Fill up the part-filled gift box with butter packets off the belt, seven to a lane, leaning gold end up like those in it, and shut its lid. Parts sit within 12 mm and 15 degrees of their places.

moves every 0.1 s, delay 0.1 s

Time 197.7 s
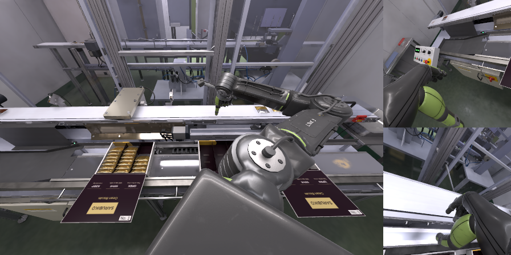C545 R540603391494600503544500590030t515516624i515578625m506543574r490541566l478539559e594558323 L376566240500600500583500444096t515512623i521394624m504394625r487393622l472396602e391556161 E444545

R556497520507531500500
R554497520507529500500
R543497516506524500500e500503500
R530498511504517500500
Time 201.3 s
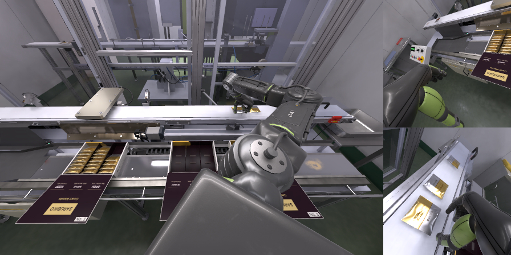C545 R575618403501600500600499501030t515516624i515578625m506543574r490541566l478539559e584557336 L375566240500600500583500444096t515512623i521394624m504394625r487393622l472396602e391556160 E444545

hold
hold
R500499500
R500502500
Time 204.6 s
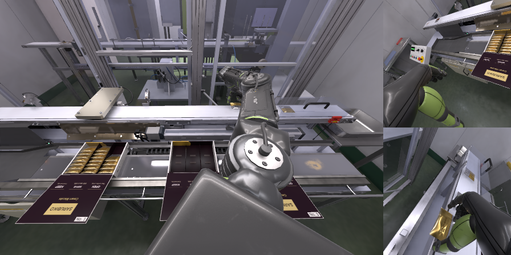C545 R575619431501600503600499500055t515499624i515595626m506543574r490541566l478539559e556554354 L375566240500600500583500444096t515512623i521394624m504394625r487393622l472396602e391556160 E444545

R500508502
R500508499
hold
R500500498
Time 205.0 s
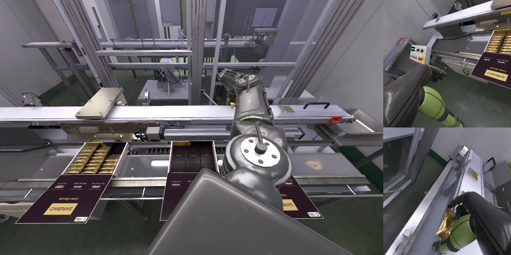C545 R575622432502600503600498500055t515499624i515595626m506544574r490541566l478539559e552556356 L375566240500600500583500444096t515512623i521394624m504394625r487393622l472396602e391556160 E444545

hold
Rt500506500i500495500
Rt500511500i500489500
Rt499503500i500493500
Rt500505500m500500499r500500499l501500499
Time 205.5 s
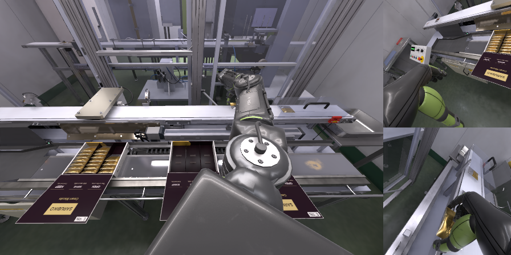C545 R575622432502600503600498500048t516504624i515590626m506543574r490541566l478539559e552556356 L375566240500600500583500444096t515512623i521394624m504394625r487393622l472396602e391556160 E444545

Rm500500497r500500497l501500498
R500495499t500506500i501498500l500500497
R501492498i500496500m500500497r500500497
R501486493m500500497l500501498
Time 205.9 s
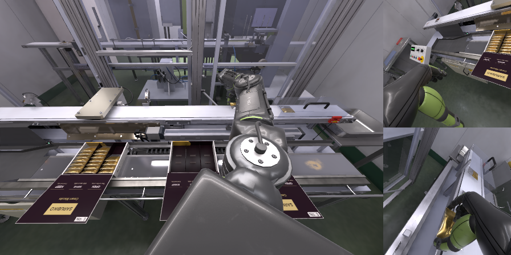C545 R575622432502600503600498500045t516506624i515589625m506544572r490540563l479539557e552556356 L375566240500600500583500444096t515512623i521394624m504394625r487393622l472396602e391556160 E444545

R501481487t500505500i500495500m500500497r500501498
R502482481
R501486480
R501491486500501500500
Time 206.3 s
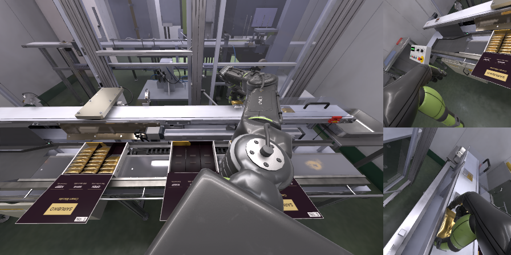C545 R575616428502600503600498501044t515507624i515588625m506544569r490541561l479540555e562553352 L376566240500600500583500444096t515512623i521394624m504394625r487393622l472396602e391556160 E444545

hold
hold
hold
hold
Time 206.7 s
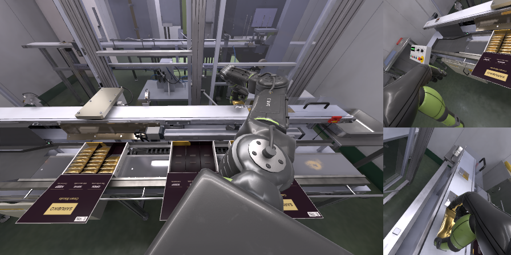C545 R575614425502600503600498500044t515507624i515588625m506544568r490541561l479540555e566553350 L375566240500600500583500444096t515512623i521394624m504394625r487393622l472396602e391556160 E444545

hold
R499499498
R499499498
hold
hold
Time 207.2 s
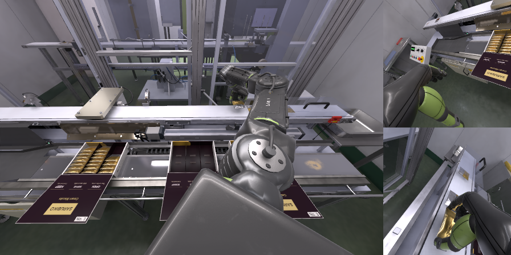C545 R575614424502600503600498500044t515507624i515588625m506544568r490541561l479540555e566553350 L375566240500600500583500444096t515512623i521394624m504394625r487393622l472396602e391556160 E444545

R500492487500495500500
R500484475501491500500
R499478464501487501500
R497474458501483501500
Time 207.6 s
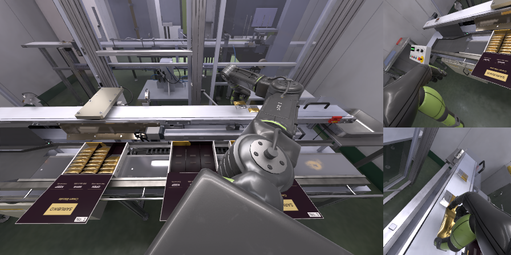C545 R575612419502600504600498506044t515507624i515588625m506544568r490541561l479540555e574555344 L375566240500600500583499444096t515512623i521394624m504394625r487393622l472396602e392556160 E444545

R482477460500477500500
R461486469498471500500
R445494477496468501500
R439498482496468501500
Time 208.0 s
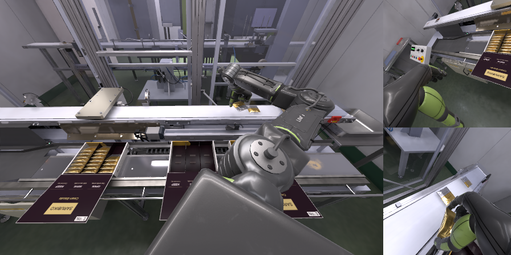C545 R563603403499600504590499544044t515507624i515588625m506544568r490541561l479540555e588558331 L375566240500600500583500444096t515512623i521394624m504394625r487393622l472396602e391556161 E444545

R438499484496468501500e495501506
R438499484496468501500e490501511
R437499483496468501500
R438499483496468501500
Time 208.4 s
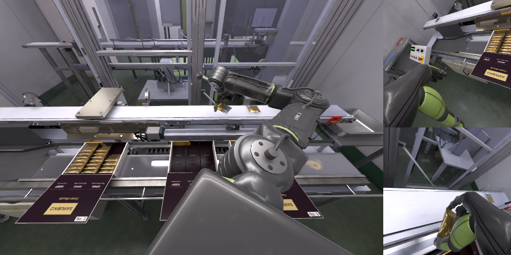C545 R540603397498600498564503577044t515507624i515588625m506544568r490541561l479540555e586558333 L376566240500600500583500444096t515512623i521394624m504394625r487393622l472396602e391556161 E444545

R439498483496468501500
R439498484497468501500
R440500482497469502500
R441502479496470504500
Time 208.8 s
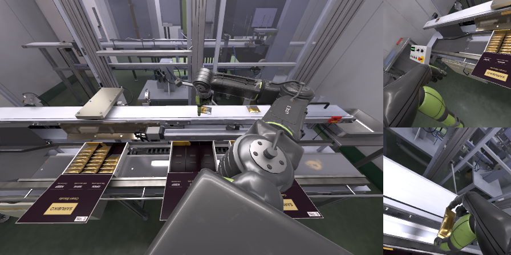C545 R510602389500600492515508599044t515507624i515588625m506544568r490541561l479540555e579555341 L376566240500600500583500444096t515512623i521394624m504394625r487393622l472396602e391556161 E444545

R442504477495470506500
R443506474495470507500
R444507473495470507500
R445507473494471508500
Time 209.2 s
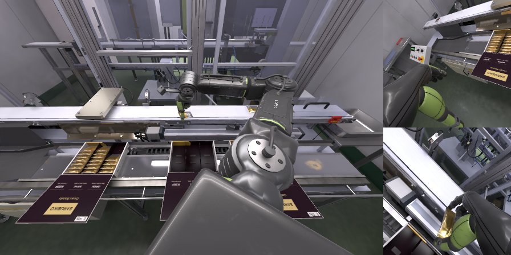C545 R485605379497599484469514594044t515507624i515588625m506544568r490541561l479540555e570553347 L376566240500600500583500444096t515512623i521394624m504394625r487393622l472396602e391556161 E444545

R445508473494471508500
R445508473494471508500e467494515 Le499500500
R445508472494471508500
R444507473495471508500
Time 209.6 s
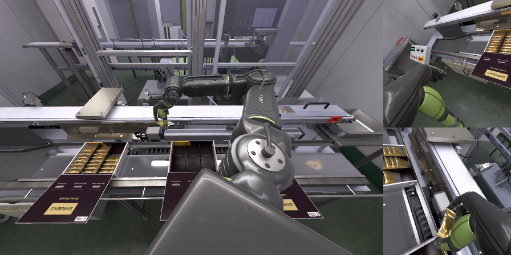C545 R461609367496596474431516570044t515507624i515588625m506544568r490541561l479540555e557551354 L376566240500600500583500444096t515512623i521394624m504394625r487393622l472396602e392556161 E444545

R444508472495471508500
R444507473494472508500
R452507476495475507500
R463505482496481506500
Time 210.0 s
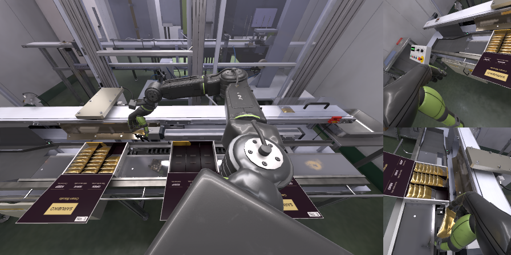C545 R437612355499594465406512533044t515507624i515588625m506544568r490541561l479540555e537552360 L376566240500600500583500444096t515512623i521394624m504394625r487393622l472396602e392556161 E444545

R478502489498489504500e476503501
R491500495499496502500
Rt501504500
hold
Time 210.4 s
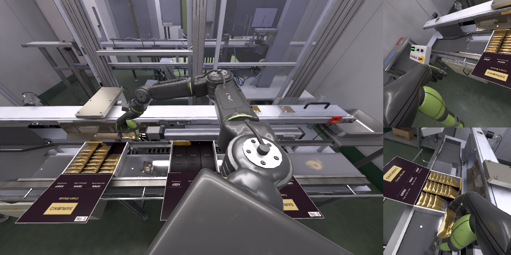C545 R429613351501593463402508519044t515507624i515588625m506544568r490541561l479540555e526553360 L376566240500600500583500444096t515512623i521394624m504394625r487393622l472396602e392556161 E444545

hold
hold
R501499501
R502499502
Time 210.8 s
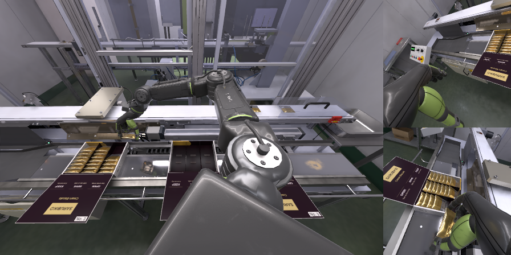C545 R429613352500593462402508519044t516507624i515588625m506544568r490541561l479540555e526553360 L376566240500600500583500444096t515512623i521394624m504394625r487393622l472396602e392556161 E444545

hold
hold
hold
B503502500
B513509500
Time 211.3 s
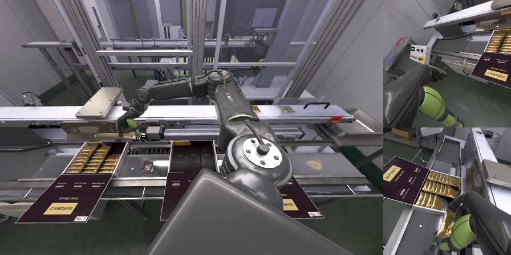C545 R429613352500593462402508519044t516507624i515588625m506544568r490541561l479540555e526553360 L376566240500600500583500444096t515512623i521394624m504394625r487393622l472396602e392556161 E444545

B527517500
B538524499
B544528499
B544528500
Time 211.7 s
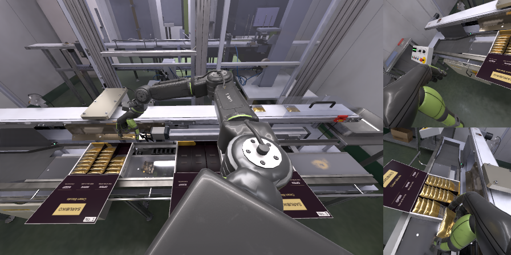C545 R428612352500593462402507519044t516507624i515588625m506544568r490541561l479540555e520553360 L375565240499600500583500444096t515512623i521394624m504394625r487393622l472396602e386556161 E444545

B537524500
B526517500
B513508500
hold
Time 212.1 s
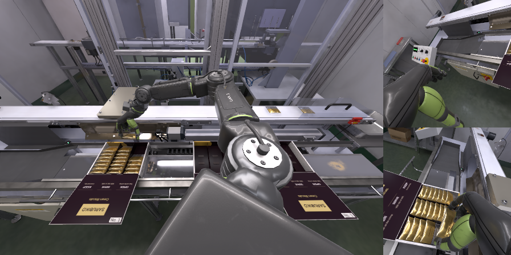C545 R430613352501593462402509519044t516507624i515588625m506544568r490541561l479540555e529553360 L377567240501600500583499444096t515512623i521394624m504394625r487393622l472396602e395555160 E444545

R505499501500500501500
R501500500
hold
hold
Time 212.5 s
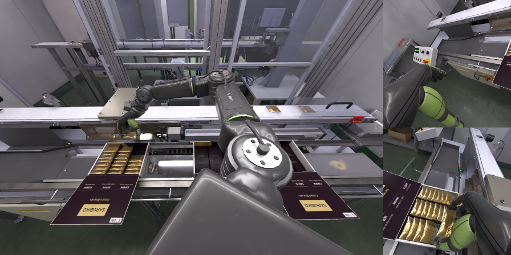C545 R429612352500593462402507519044t516507624i515588625m506544568r490541561l479540555e526553360 L376565240500600500583500444096t515512623i521394624m504394625r487393622l472396602e391555161 E444545

hold
hold
hold
hold
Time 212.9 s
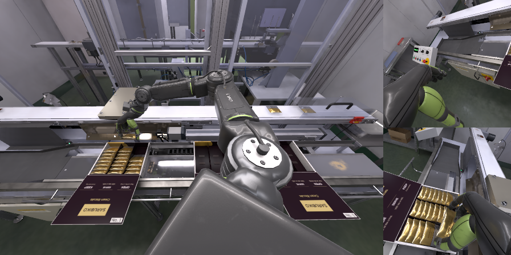C545 R429613352500593462402508519044t516507624i515588625m506544568r490541561l479540555e527554360 L376566240501600500583499444096t515512623i521394624m504394625r487393622l472396602e392556161 E444545

R502511502497496502500
R503526503492491504500
R504542500482490505500
R503549496474491506500
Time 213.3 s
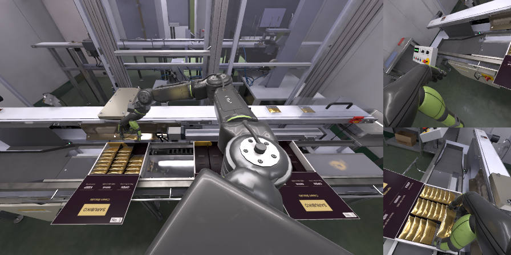C545 R429618353500591458401506512044t516507624i515588625m506544568r490541561l479540555e526558360 L376566240500600500583500444096t515512623i521394624m504394625r487393622l472396602e392556161 E444545

R503542494475494506500
R502528493481497504500
R501513495489499502500
hold
